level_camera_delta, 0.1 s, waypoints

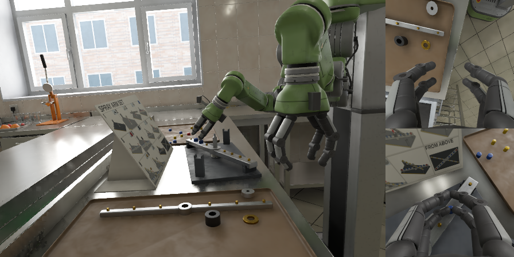R 4 239 1029, -58 79 21, 36 1 93, 0, tips 18 -6 146, 18 7 146, -18 11 147, -18 -7 145. L 202 178 487, 0 100 0, 99 0 15, 55, tips 19 36 146, 18 -35 146, -18 -36 146, -18 35 146. Base. Camera 327, -1 20 98, 100 7 0

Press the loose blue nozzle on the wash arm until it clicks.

R500510500501501498500t500501499i500498499m500493498r500503500 L498501500500500500499t500499500i500500500m500500500r500500500 B500500500
